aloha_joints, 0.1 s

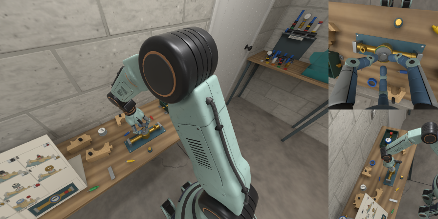R joints -12 20 106 -16 54 -45, 424 42 100, -9 -21 -97, 38 90 -23, 27, tips 0 -22 147, 19 11 146, -19 11 147. Torso joints 266. Base. Camera 38 163 655, 56 -40 -73, -58 -81 0
[-0.206, 0.353, 1.856, -0.273, 0.940, -0.789, 0.19, 0.000, -0.022, 0.147, 0.019, 0.011, 0.146, -0.019, 0.011, 0.147, 0.266, 0.000, 0.000, 0.000]

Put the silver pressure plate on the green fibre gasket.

[-0.203, 0.359, 1.863, -0.276, 0.927, -0.786, 0.19, 0.000, -0.022, 0.147, 0.019, 0.010, 0.146, -0.019, 0.010, 0.147, 0.266, 0.000, 0.000, 0.000]
